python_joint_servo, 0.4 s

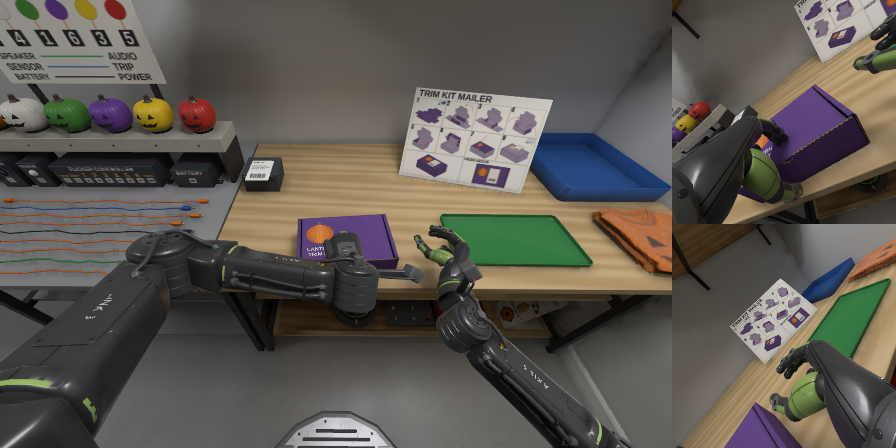R joints 0 37 -31 125 -39 -56 153, 495 -209 126, 86 47 -19, 48 -88 1, 30, tips 16 24 124, 24 70 125, 6 70 126, -10 40 66, -22 39 59. L joints 68 12 -94 111 15 -102 99, 454 -27 78, 28 3 -96, -96 -9 -28, 66, tips 15 -6 124, 24 -87 125, 7 -87 126, -9 -41 66, -21 -39 59. Torso joints 404. Base. Head 0 46. Camera 100 -1 574, 69 0 -72, 1 -100 0
right.servo_j([0.005, 0.651, -0.533, 2.181, -0.678, -0.981, 2.663])
right.gripper.move(0.030)
right.move_thumb(0.016, 0.024, 0.124)
right.move_index(0.024, 0.070, 0.125)
right.move_middle(0.006, 0.070, 0.126)
right.move_ring(-0.010, 0.040, 0.066)
right.move_little(-0.022, 0.039, 0.059)
left.servo_j([1.188, 0.207, -1.638, 1.938, 0.260, -1.788, 1.732])
left.gripper.move(0.066)
left.move_thumb(0.015, -0.006, 0.124)
left.move_index(0.024, -0.087, 0.125)
left.move_middle(0.007, -0.087, 0.126)
left.move_ring(-0.009, -0.041, 0.066)
left.move_little(-0.021, -0.039, 0.059)
torso.move(0.404)
base.move(0.000, 0.000, 0.000)
head.move(0.006, 0.804)

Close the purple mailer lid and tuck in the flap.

right.servo_j([0.005, 0.651, -0.533, 2.182, -0.677, -0.982, 2.662])
right.move_middle(0.006, 0.070, 0.125)
right.move_little(-0.022, 0.039, 0.058)
left.servo_j([1.206, 0.214, -1.600, 1.959, 0.308, -1.800, 1.702])
left.gripper.move(0.063)
left.move_index(0.024, -0.086, 0.125)
left.move_middle(0.007, -0.082, 0.127)
left.move_ring(-0.010, -0.041, 0.065)
left.move_little(-0.021, -0.039, 0.060)
head.move(0.005, 0.804)
